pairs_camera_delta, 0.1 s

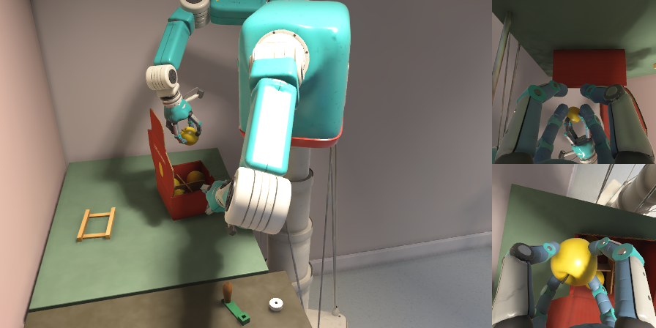R -184 -97 1367, 25 69 68, -26 72 -64, 50, tips 0 -31 123, 32 0 122, 0 32 123, -33 0 123. L -85 92 1188, -30 10 95, -52 82 -25, 25, tips 0 20 123, 20 0 123, 0 -19 123, -20 0 123. Base. Camera 733, 0 -89 -46

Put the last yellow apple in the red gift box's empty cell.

R: position x=+21 y=+38 z=-35 rotation rx=-5.5 ry=+0.5 rz=+3.9 grip=-15 thumb thumb_x=+0 thumb_y=+16 thumb_z=-5 index index_x=-22 index_y=+0 index_z=-8 middle middle_x=+0 middle_y=-24 middle_z=-9 ring ring_x=+23 ring_y=+0 ring_z=-8 | L: position x=+0 y=+0 z=+0 grip=+1 thumb thumb_x=+0 thumb_y=+0 thumb_z=+0 index index_x=+0 index_y=+0 index_z=+0 middle middle_x=+0 middle_y=-1 middle_z=+0 ring ring_x=+0 ring_y=+0 ring_z=+0 | base forward=+0 left=+0 turn_left=+0.0
